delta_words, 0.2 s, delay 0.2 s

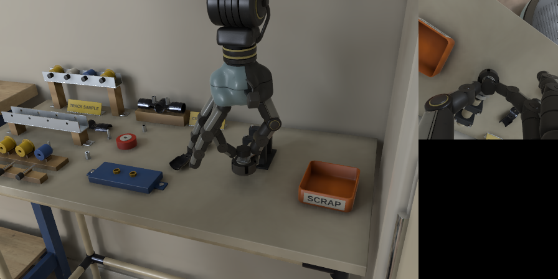R 42 410 703, 1 100 0, -99 1 -11, 24, tips 0 -25 175, 30 99 175, 0 23 178, -30 100 175. Camera 500, -3 49 87, 100 6 0

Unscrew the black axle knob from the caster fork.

R right 1 away 1 ccw 39 close 15t500521492i500500500m500467485r500500500
